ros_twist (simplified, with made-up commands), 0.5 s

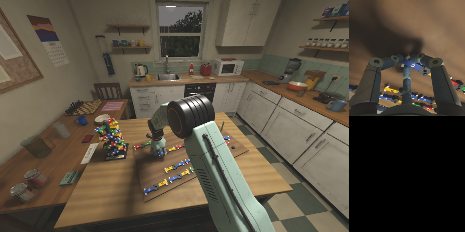R 542 53 926, 0 -1 -100, 0 -100 1, 18, tips 0 -17 145, 14 8 144, -15 9 144. Base. Head -25 35. Camera 50 173 1573, 75 -35 -57, -42 -91 0

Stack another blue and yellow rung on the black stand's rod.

twist: {linear: {x: -0.001, y: -0.001, z: 0.021}, angular: {x: 0.00, y: 0.00, z: 0.00}}
gripper: {position: 0.000}
thumb: {thumb_x: 0.000, thumb_y: 0.037, thumb_z: -0.023}
index: {index_x: -0.047, index_y: -0.026, index_z: -0.037}
middle: {middle_x: 0.046, middle_y: -0.026, middle_z: -0.036}
cmd_vel: {linear: {x: 0.000, y: 0.000}, angular: {z: 0.000}}
head: {pan: 0.00, tilt: 0.00}
